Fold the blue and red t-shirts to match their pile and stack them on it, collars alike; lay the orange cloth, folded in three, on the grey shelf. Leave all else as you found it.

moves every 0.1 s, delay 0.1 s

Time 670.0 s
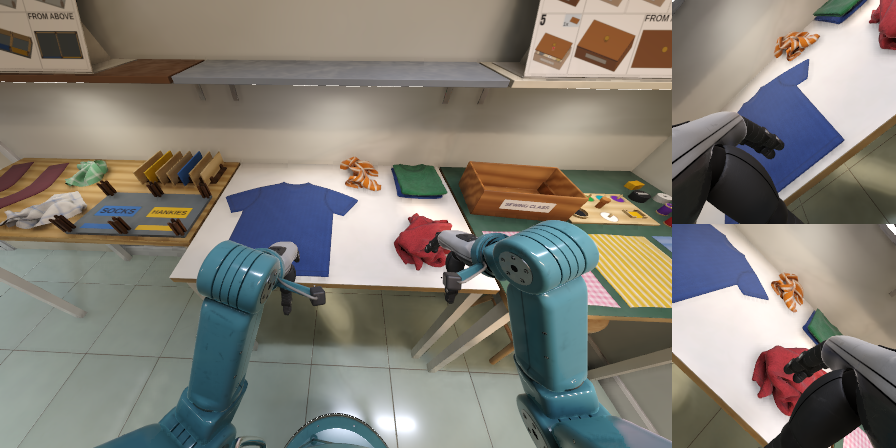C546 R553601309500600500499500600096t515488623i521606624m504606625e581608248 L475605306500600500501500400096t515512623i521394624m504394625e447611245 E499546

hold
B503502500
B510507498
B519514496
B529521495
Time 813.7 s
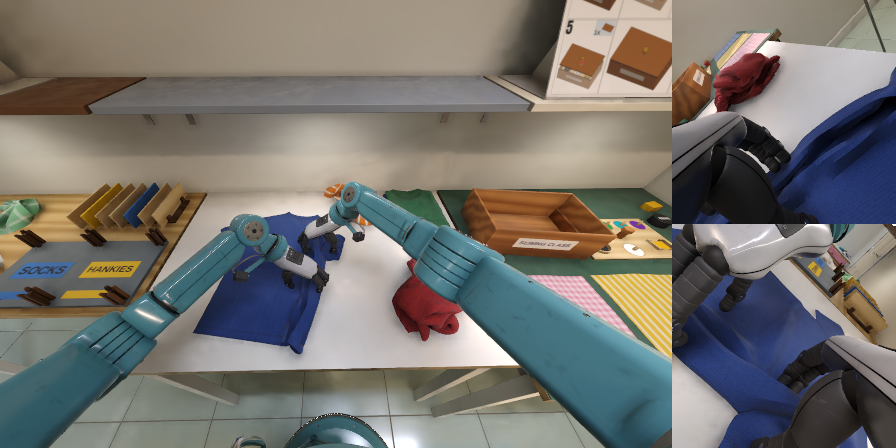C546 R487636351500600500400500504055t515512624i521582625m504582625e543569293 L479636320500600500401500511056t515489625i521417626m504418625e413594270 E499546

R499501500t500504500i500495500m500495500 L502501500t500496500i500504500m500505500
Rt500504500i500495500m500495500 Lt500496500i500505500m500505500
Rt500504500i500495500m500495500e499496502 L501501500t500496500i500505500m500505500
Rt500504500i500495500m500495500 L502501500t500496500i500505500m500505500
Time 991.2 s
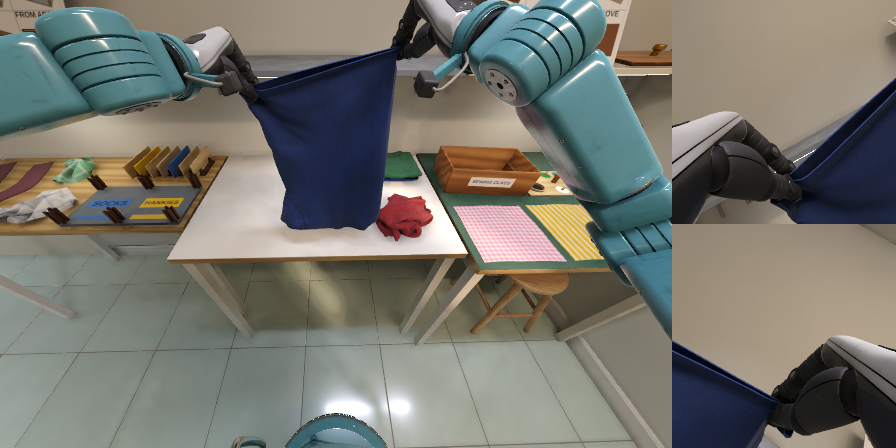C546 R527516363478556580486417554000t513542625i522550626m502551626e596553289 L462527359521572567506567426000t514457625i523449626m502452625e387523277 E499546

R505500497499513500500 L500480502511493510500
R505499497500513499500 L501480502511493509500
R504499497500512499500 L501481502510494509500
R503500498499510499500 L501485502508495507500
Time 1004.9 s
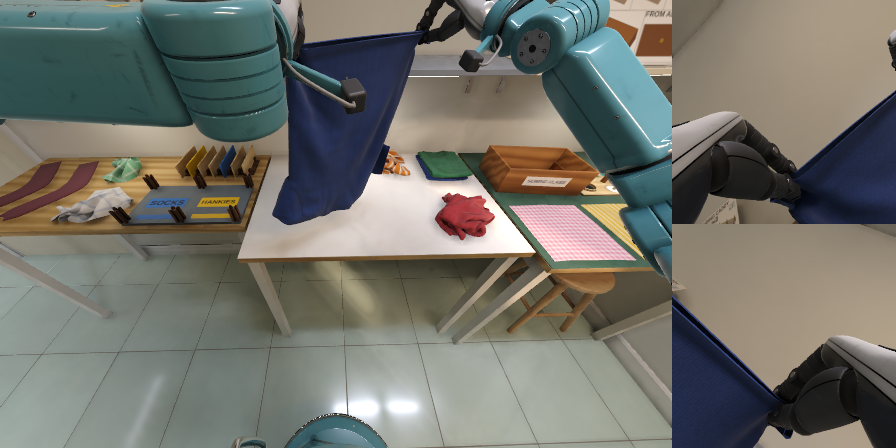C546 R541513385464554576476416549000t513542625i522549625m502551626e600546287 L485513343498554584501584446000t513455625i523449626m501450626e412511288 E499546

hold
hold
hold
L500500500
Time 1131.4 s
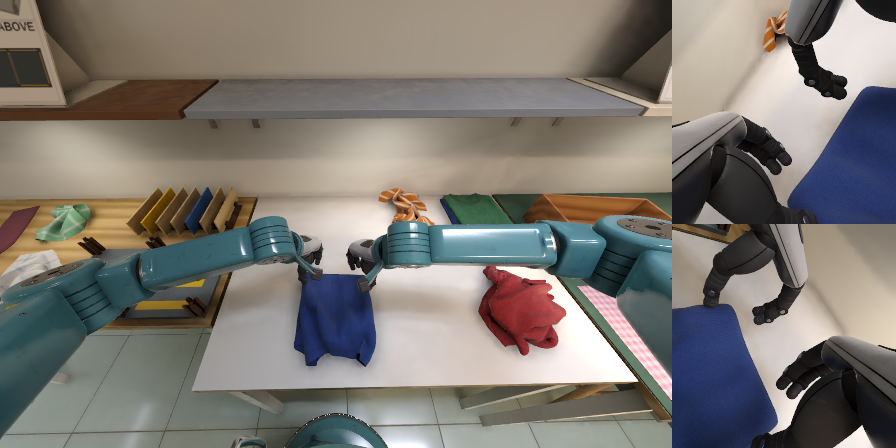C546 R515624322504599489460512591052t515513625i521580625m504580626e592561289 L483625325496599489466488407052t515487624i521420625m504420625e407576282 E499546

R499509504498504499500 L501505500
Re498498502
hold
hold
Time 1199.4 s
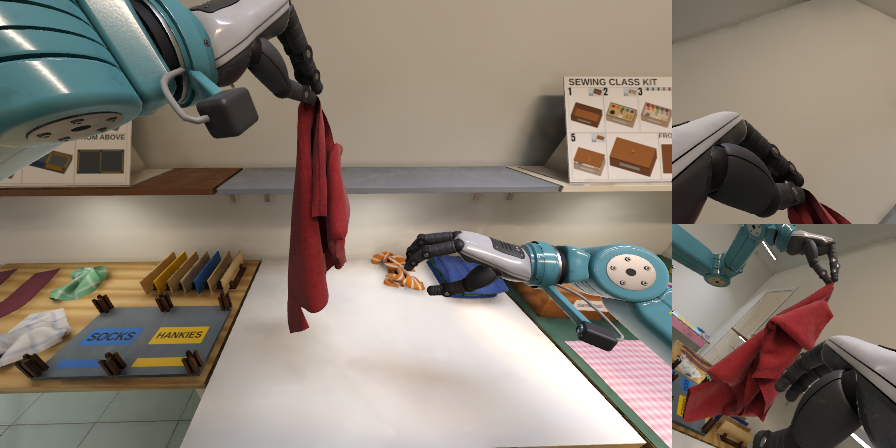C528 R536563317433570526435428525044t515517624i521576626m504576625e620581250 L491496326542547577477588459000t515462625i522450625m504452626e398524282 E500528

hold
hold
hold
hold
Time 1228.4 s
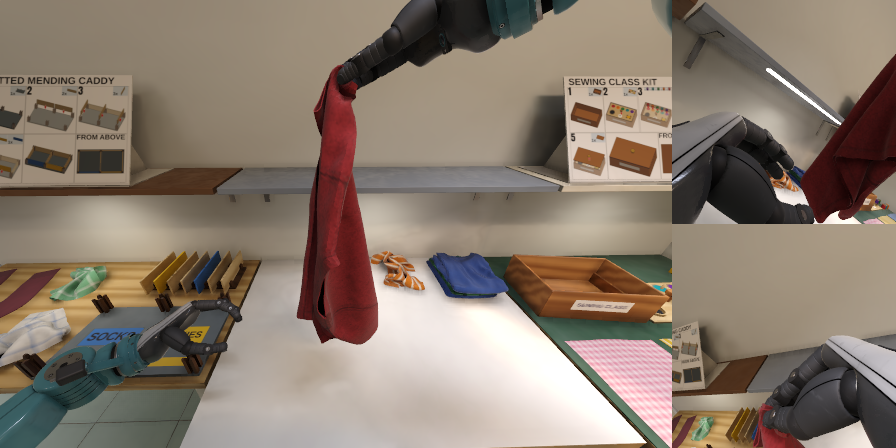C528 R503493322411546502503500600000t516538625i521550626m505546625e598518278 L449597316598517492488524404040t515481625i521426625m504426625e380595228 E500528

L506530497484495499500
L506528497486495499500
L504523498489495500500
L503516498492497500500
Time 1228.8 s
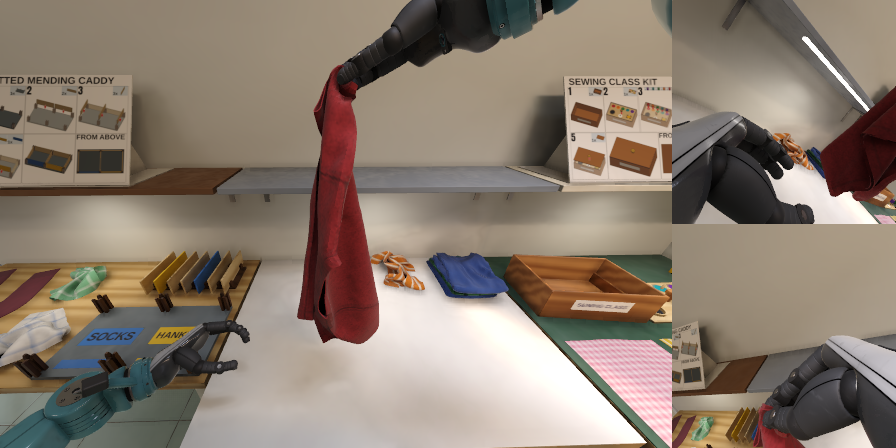C528 R503493322411546502503500600000t516538625i521550626m505546625e598518278 L451608315599515496495504400040t515481625i521426625m504426625e379595226 E500528

L502507499
L501502500499499500500
L500500500
hold
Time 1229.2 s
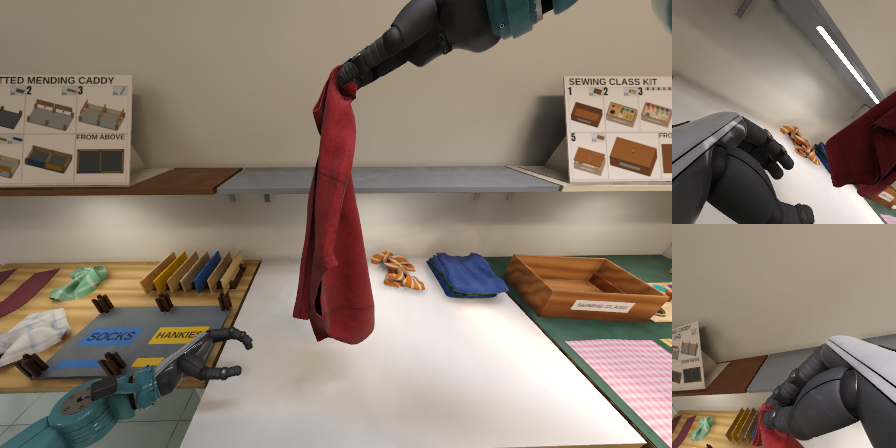C528 R503493322411546502503500600000t516538625i521550626m505546625e598518278 L452610315599514497497500400040t515481625i521426625m504426625e379595225 E500528

hold
hold
hold
hold
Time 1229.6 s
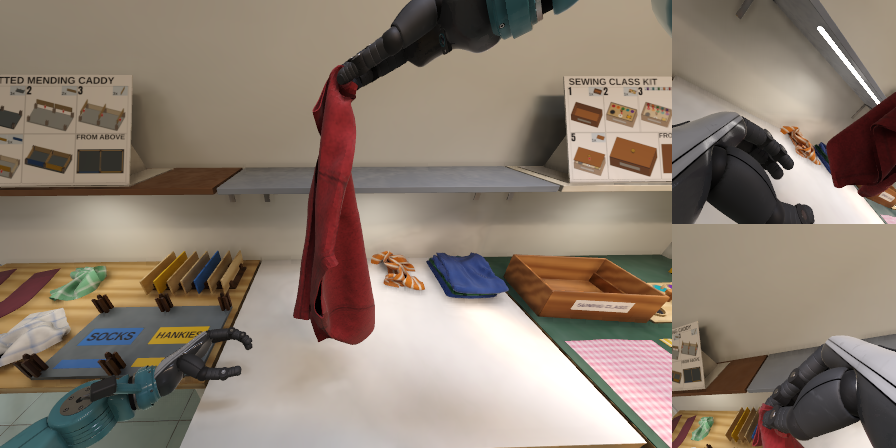C528 R503493322411546502503500600000t516538625i521550626m505546625e598518278 L451610315599514497497500400040t515481625i521426625m504426625e379595225 E500528

hold
hold
hold
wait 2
R501500500500503500500 L502499500500499500500t500498500i500501500m500501500
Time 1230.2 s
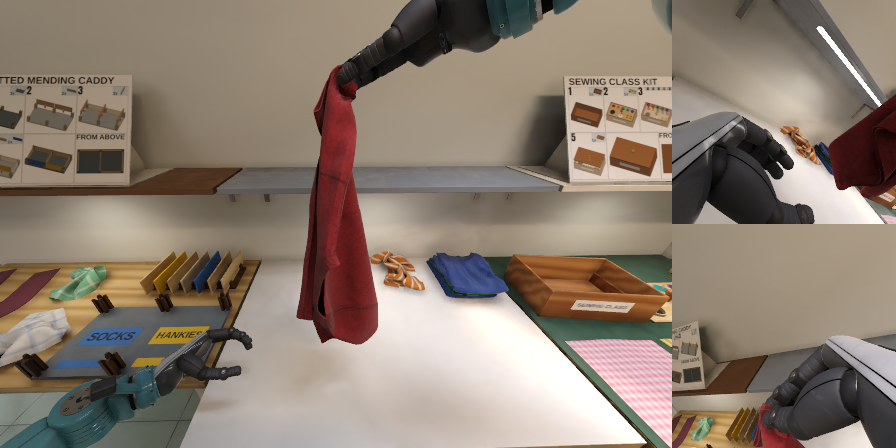C528 R503493322411546502503500600000t516538625i521550626m505546625e598518278 L451610315599514497497500400040t515481625i521426625m504426625e379595225 E500528

R501500500500506500500 L505499499500498500500
R501500500500509500500 L507499498500496500500t500499500
R502500500500512500500 L508499499500495499500
R502500500500513500500 L509499499500494499500
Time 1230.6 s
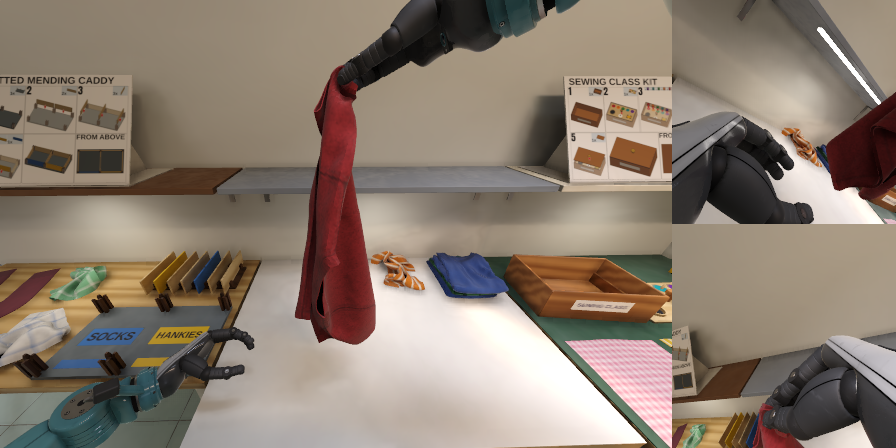C528 R504493323412546511513500599000t516538625i521550626m505546625e599515277 L454610315599514501501500400038t515480625i521427625m504427625e379595224 E500528

R501500500500513500500 L510499498500494499500
R501500500500513499500 L509499498500494499500
R501499500500513499500 L509499499500494499500
R501500500500513500500 L509499499500494500500
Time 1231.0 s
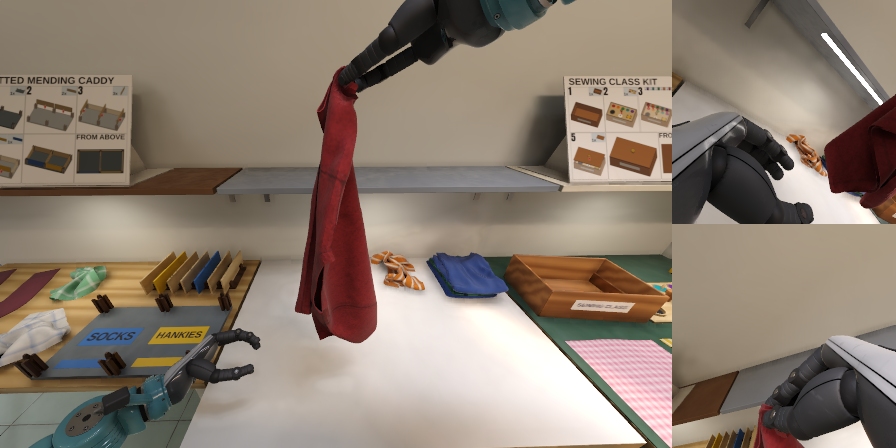C528 R505493324416547528532500595000t516538625i521550626m505546625e596511275 L458609314599513510510500401038t515480625i521427625m504427625e380596222 E500528

R501500500500513500500 L509498499500494500500
R501500500500513500500 L510498499500494499500
R501500500500513500500e490486495 L510499498500494499500
R501500500500513500500 L510499498500495500500
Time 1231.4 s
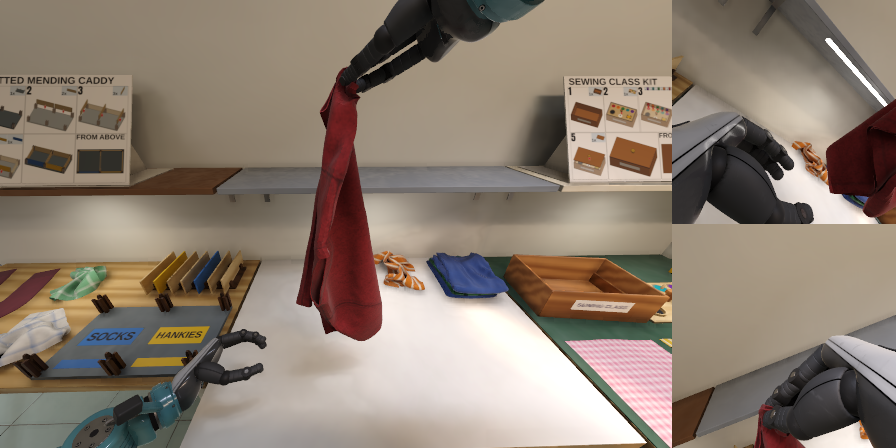C528 R505493324423546544549500587000t516538625i521550626m505546625e593505274 L462609314597512519519500402038t515480625i521427625m504427625e379595223 E500528

R501499501500513500500 L509498499501495500500
R500500501500513500500 L509498499501494499500
R501500501500513499500 L510499498500494499500
R501499500500513499500 L510499499500494499500e504504503
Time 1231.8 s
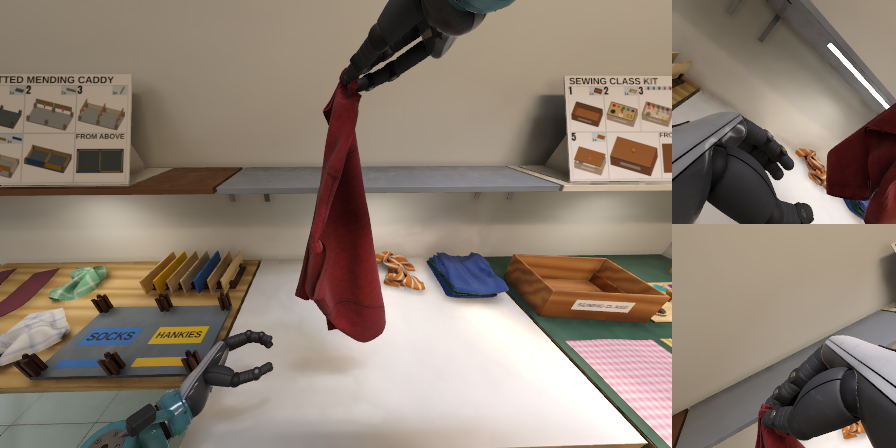C528 R506493325433546558565500576000t516538625i521550626m505546625e587500273 L466608314596511527527501404038t515480625i521427625m504427625e379595225 E500528

R500500501500513500500 L510499499500494500500e506506502
R500500500500513500500 L510499498500494500500e506507502
R500501501500513500500 L509498498500494499500
R500500501500513500500 L509498499500495499500
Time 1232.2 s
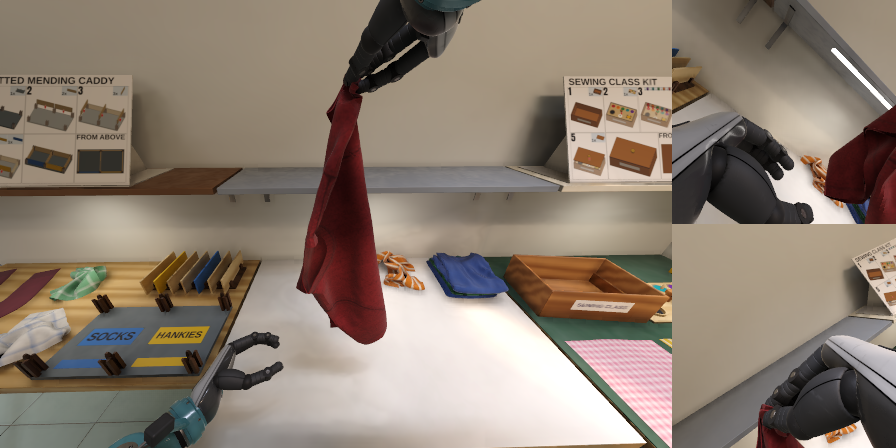C528 R507493326445547569579500562000t516538625i521550626m505546625e579496272 L470607314593510536536501407038t515480625i521427625m504427625e382598226 E500528

R500500501500512500500 L509499499500495500500
R500500501500512500500 L510499498500494500500
R501500501500513500500 L509499499500494499500
R500500500500511500500e485491494 L507499499500496499500
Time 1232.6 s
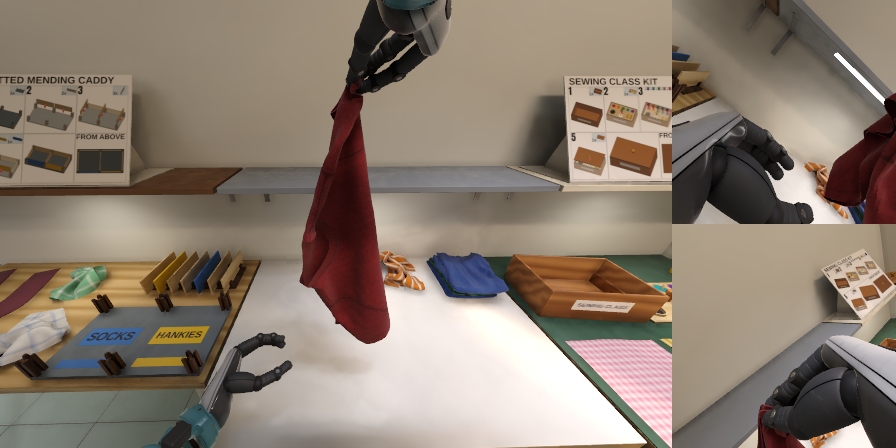C528 R508493327459547578589500547000t516538625i521550626m505546625e571493272 L474607313589510544544500410038t515480625i521427625m504427625e386602226 E500528

R500500500500507500500 L505499499500497500500
hold
hold
L500500501
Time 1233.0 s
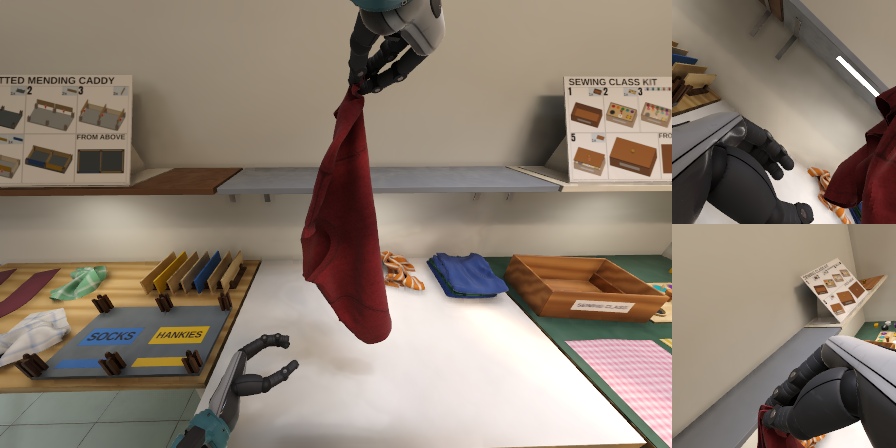C528 R508493327466547582592501538000t516538625i521550626m505546625e569491271 L475607313588510547547500412038t515480625i521427625m504427625e388604226 E500528

hold
hold
hold
hold
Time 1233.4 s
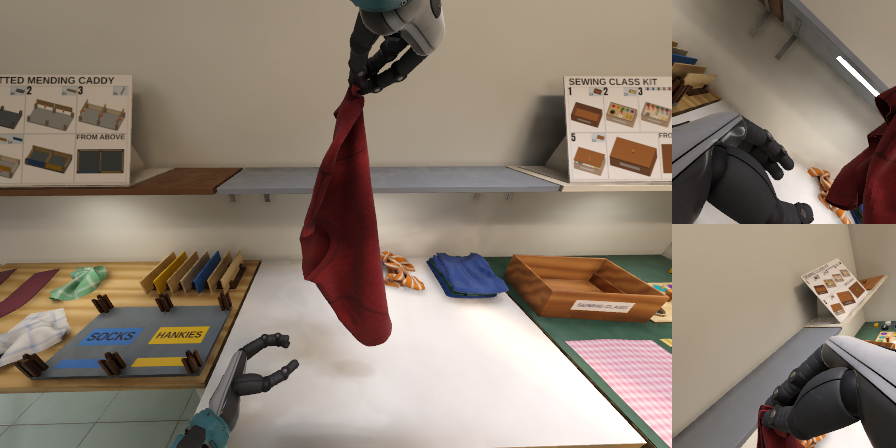C528 R508493327466547582592501539000t516538625i521550626m505546625e569491271 L475607313588509547547500412038t515480625i521427625m504427625e388604226 E500528

hold
hold
hold
hold
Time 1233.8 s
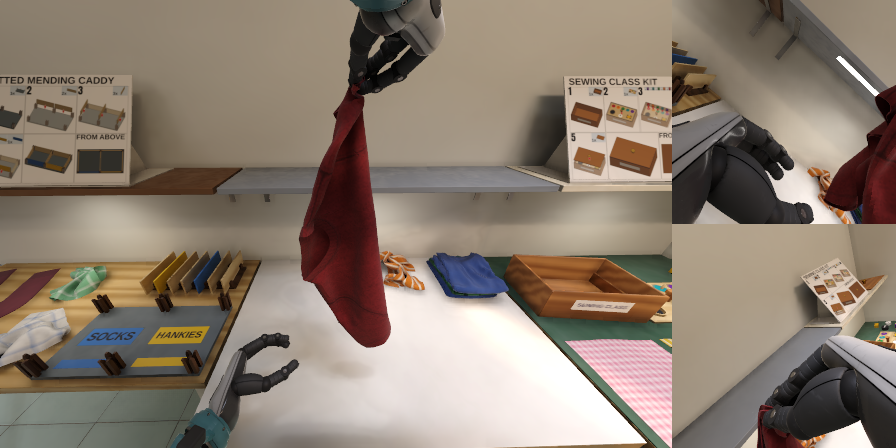C528 R508493327466547581592501539000t516538625i521550626m505546625e569491271 L475607313588509547547500412038t515480625i521427625m504427625e388604226 E500528

hold
hold
hold
hold
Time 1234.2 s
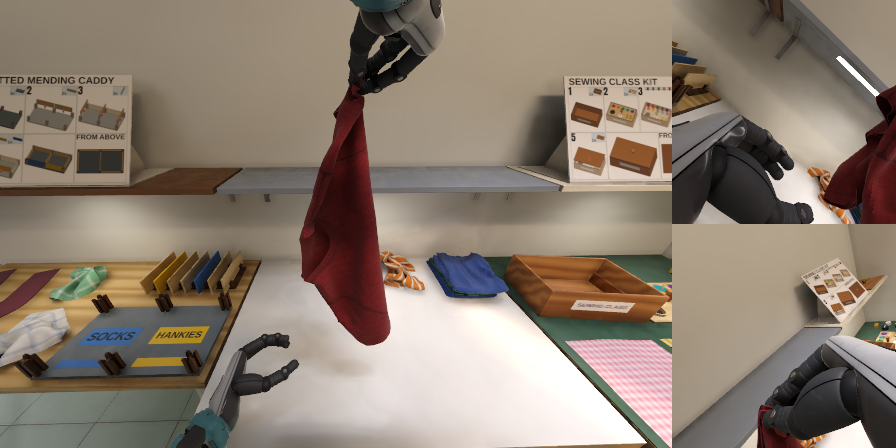C528 R508493327466547581592501539000t516538625i521550626m505546625e569491271 L475607313588509547547500412038t515480625i521427625m504427625e388604226 E500528

hold
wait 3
L501501500i500499500m500499500
L505505504500499500500t500503500i500497500m500497500
L509510508500498500500
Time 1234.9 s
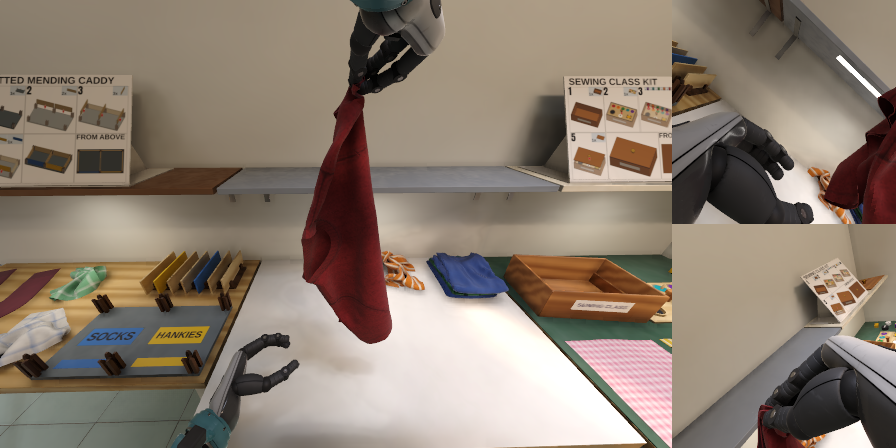C528 R508493327466547581592500539000t516538625i521550626m505546625e569491271 L476608314588509547548500412039t515480625i521426625m504426625e389605227 E500528

L514514513500496500500
L518517516500495500500
L521517518500495500500
L521516519500495500500
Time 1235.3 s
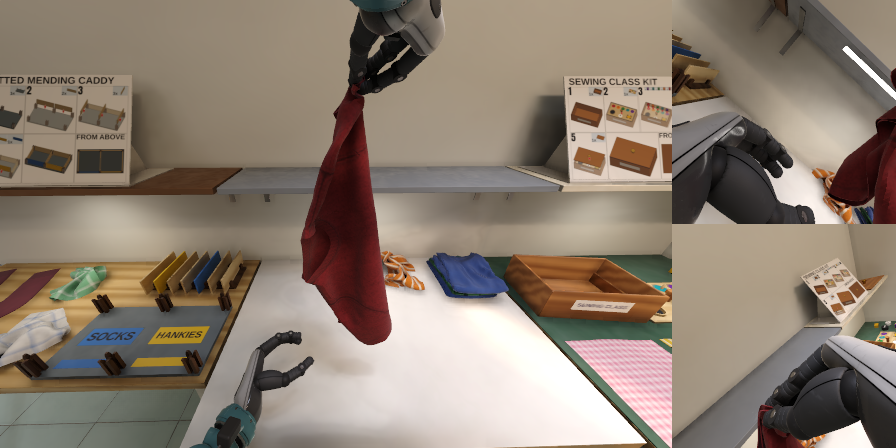C528 R508493327466547581592500539000t516538625i521550626m505546625e569491271 L483614321584509553553500415043t515482625i521424625m504424625e401613230 E500528

L522513519500494500500
L522511520500494500500
L523510521500494500500
L523508520500494500500
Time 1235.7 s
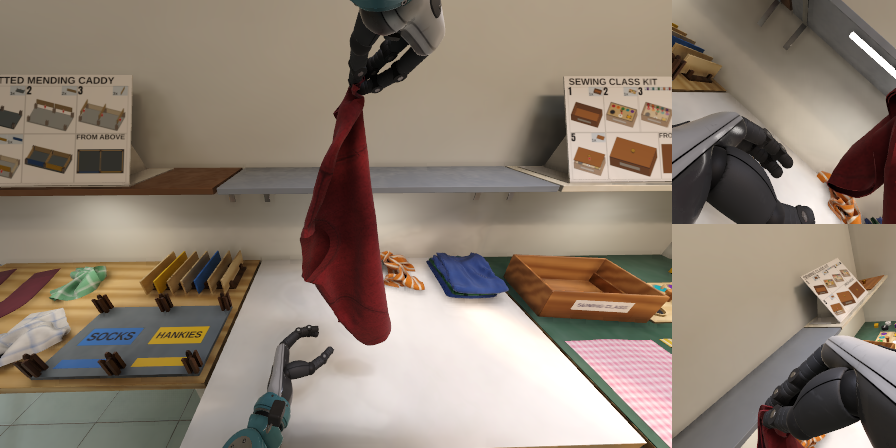C528 R508493327466547581592500539000t516538625i521550626m505546625e569491271 L493619330580509560560500420044t515482625i521424625m504424625e416619234 E500528

L518505516500495500500
L512504511499496501500
L506502506
L502501501500500500500
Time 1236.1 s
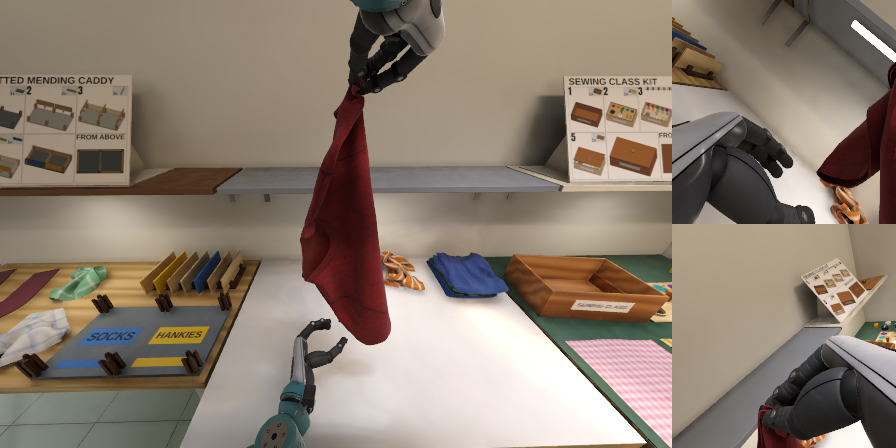C528 R508493327466547581592500539000t516538625i521550626m505546625e569491271 L499621335576509564565500424044t515482625i521424625m504424625e425621238 E500528

hold
L500500500
hold
L502500501501498499500
L504499502502496498500
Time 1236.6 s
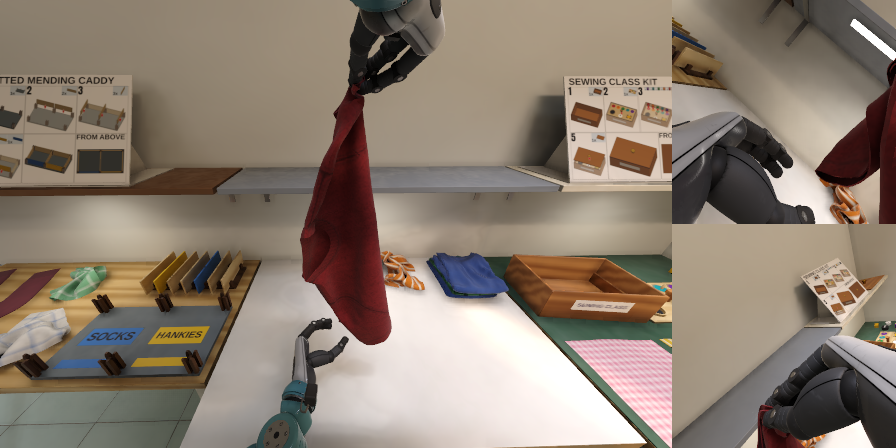C528 R508493327466547581592501539000t516538625i521550626m505546625e569491271 L499621335576509564564500424044t515482625i521424625m504424625e426621238 E500528

L508499503503493497500
L510498504504491496500
L510497503506491494500
L508495502507491493500
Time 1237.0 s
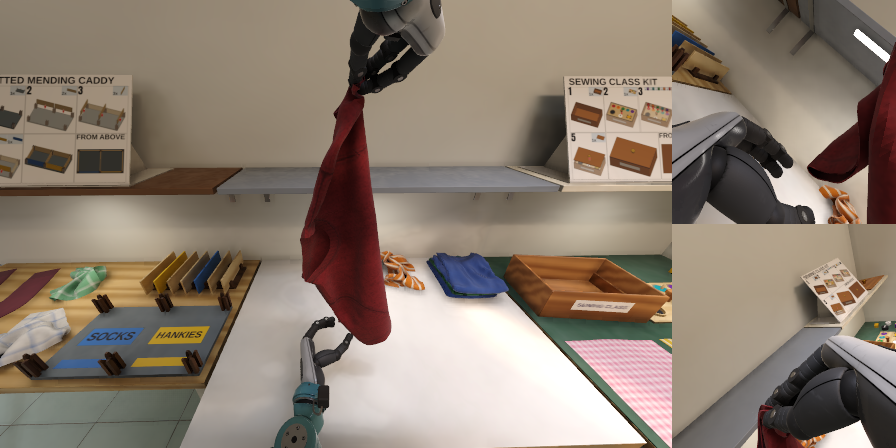C528 R508493327466547581592501539000t516538625i521550626m505546625e569491271 L502620337569501572572501431044t515482625i521424625m504424625e436622237 E500528

L505494502507493493500
L502493501508494493500
L501492500509495492500
L501491500509496492500
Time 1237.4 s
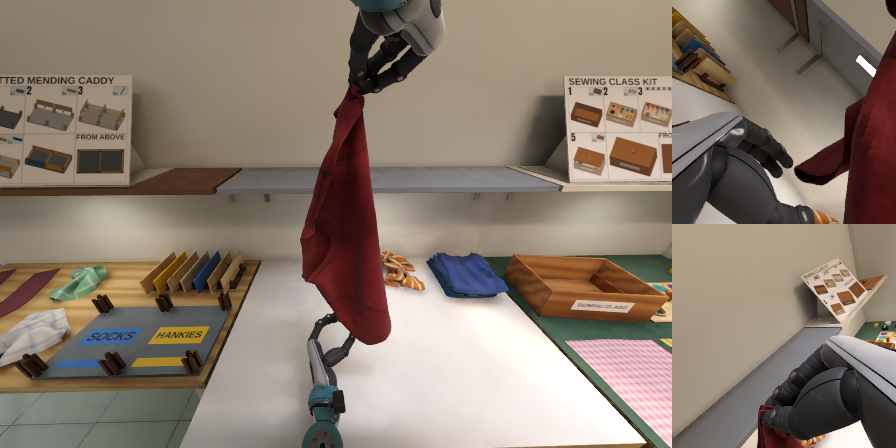C528 R508493327466547581592500539000t516538625i521550626m505546625e569491271 L503617337561485578579500439044t515482625i521424625m504424625e442621239 E500528

L501489501510497493500
L501489501510498493500
L501490500509498494500
L500493500507499496500
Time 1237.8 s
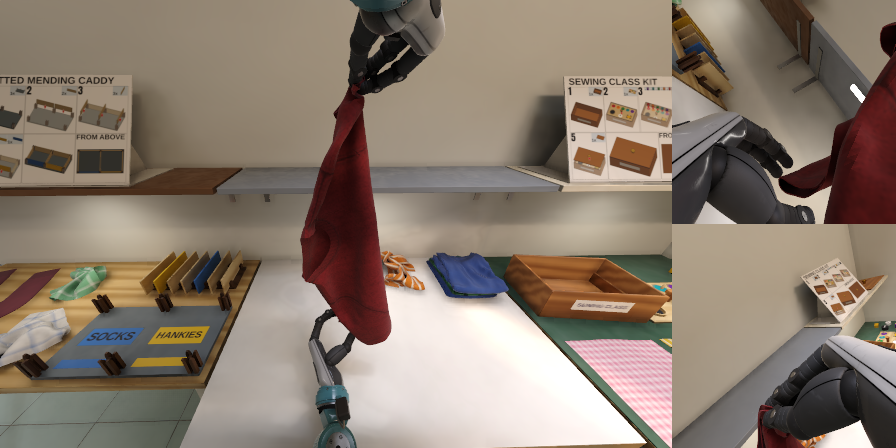C528 R508493327466547581592500539000t516538625i521550626m505546625e569491271 L504612338555468577581500442044t515482625i521424625m504424625e445620243 E500528

L500496500
hold
L500500500
hold
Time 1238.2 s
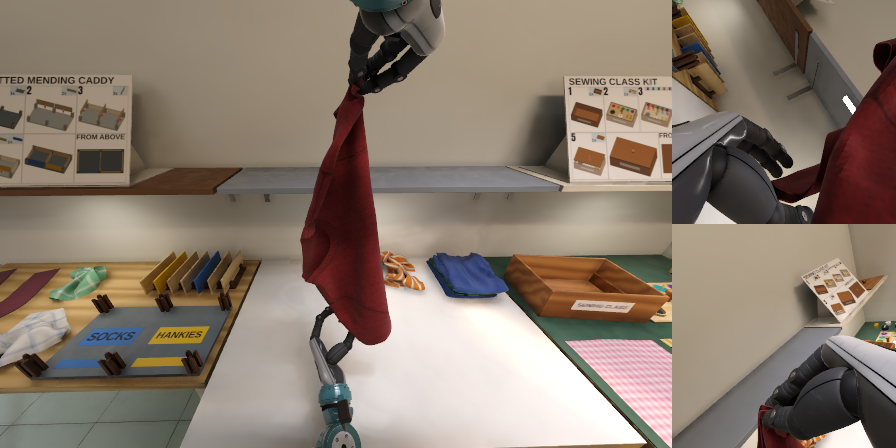C528 R508493327466547581592501539000t516538625i521550626m505546625e569491271 L504610338554463576582500442043t515482625i521424625m504424625e446620244 E500528

Lt500498500i500501500m500501500
L499499500t500494500i500505500m500505500
L499498500
L499498500t500495500i500504500m500505500
L499497499t500495500i500504500m500505500
Lt500496500i500504500m500505500
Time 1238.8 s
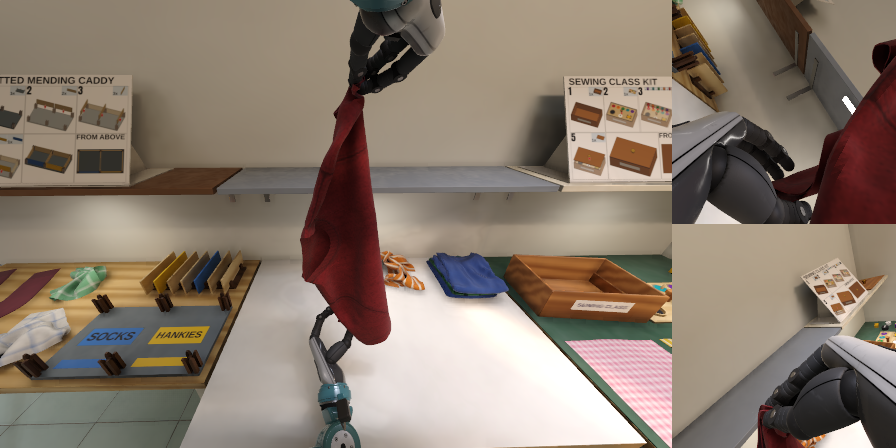C528 R508493327466547581592501539000t516538625i521550626m505546625e569491271 L503609337554463576582500442033t515476625i521429625m504429625e445620243 E500528

Lt500495500i500504500m500505500
Lt500495500i500504500m500505500
Lt500495500i500504500m500505500
Lt500495500i500504500m500506500
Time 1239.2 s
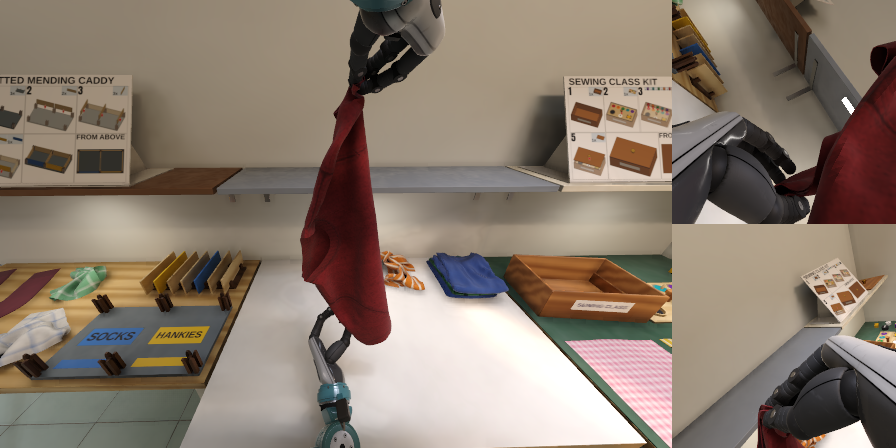C528 R508493327466547581592501539000t516538625i521550626m505546625e569491271 L503609337554463576582500442021t515471625i521434625m504435626e445620243 E500528

Lt500495500i500504500m500506500
Lt500495500i500504500m500506500
Lt500495500i500504500m500506500
Lt500495500i500505500m500506500
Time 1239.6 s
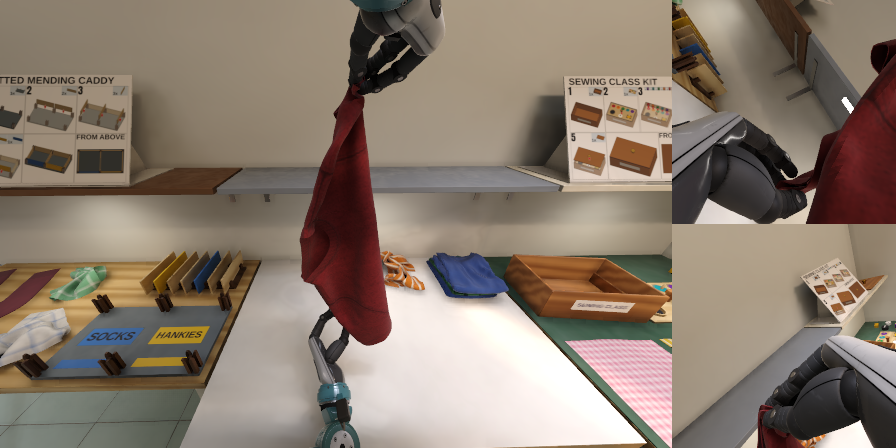C528 R508493327466547581592501539000t516538625i521550626m505546625e569491271 L503609337554463576582500442010t515465625i521439625m504442626e445620243 E500528

Lt500495500i500505500m500506500
Lt500495500i500505500m500506500
Lt500495500i500505500m500506500
Lt500494499i500505500m500505499
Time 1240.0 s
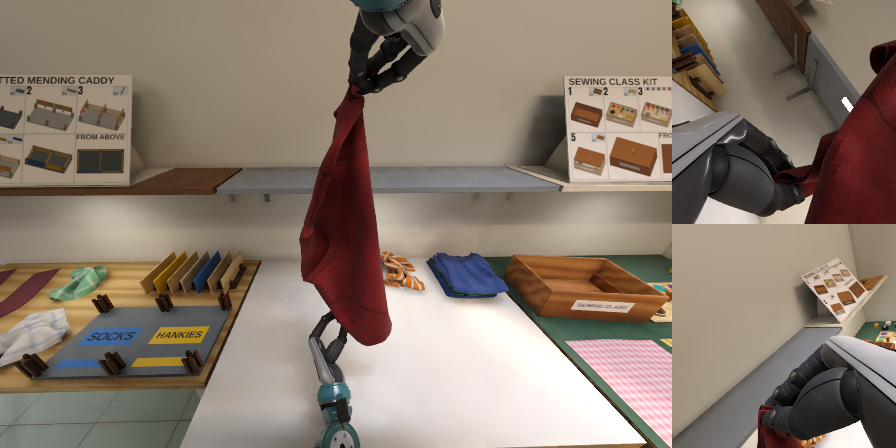C528 R508493327466547581592501539000t516538625i521550626m505546625e569491271 L503609337554463576582500442000t516460625i521444626m504449626e445620243 E500528

Lt499493499i500506500
Lt499496499i500507499
Lt500497499i500508498
Lt501487495i499509496m501506497
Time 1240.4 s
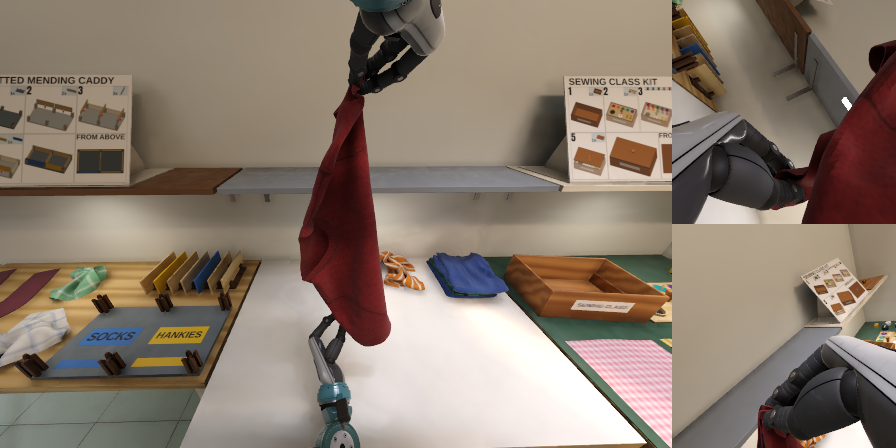C528 R508493327466547581592501539000t516538625i521550626m505546625e569491271 L503609337554463576582500442000t515461626i522447627m504450627e445620243 E500528

Lt502475490i498515493m501510495
Lt503464483i497522489m501513493
hold
Lt504465483m502512493
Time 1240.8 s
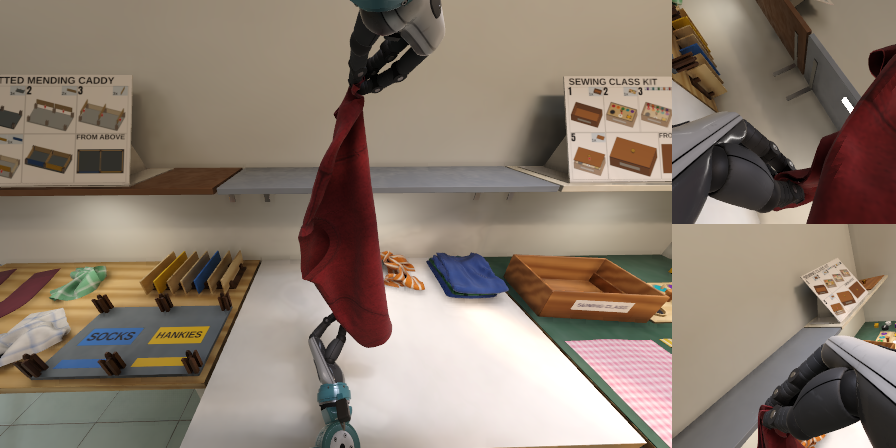C528 R508493327466547581592501539000t516538625i521550626m505546625e569491271 L503609337554463576582500442000t515460625i521447626m504452626e445620243 E500528

hold
hold
hold
hold
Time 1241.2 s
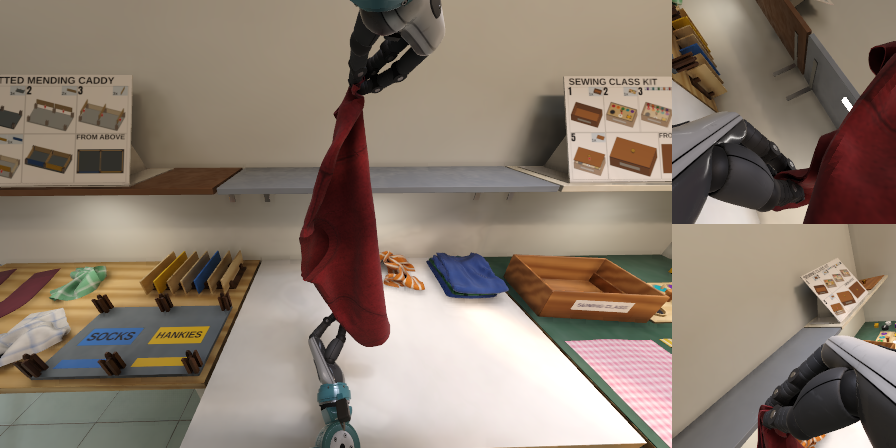C528 R508493327466547581592501539000t516538625i521550626m505546625e569491271 L503609337554463576582500442000t515460625i522447626m503453626e445620243 E500528

hold
hold
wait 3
R502502500500499500500 L493498500502502502500
R505505501500497500500 L485497500503505504500
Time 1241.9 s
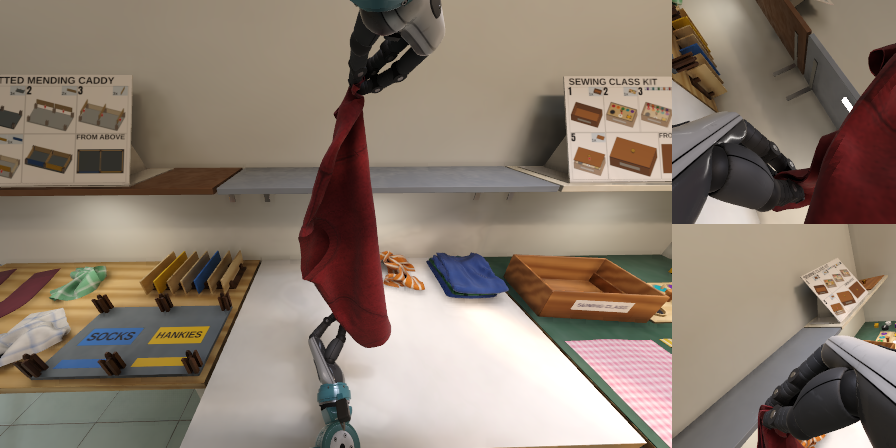C528 R508493327465547581592500539000t516538625i521550626m505546625e569491271 L502608337555463575581502442000t515460625i522447626m503453626e443620243 E500528

R508508501501494500500e519505500 L477495500504508507500
R510510501501493500500e523506500 L473493499505510509500
R510510500500493500500 L471491499506510511500
R509510500500493501500 L472490499506510511500
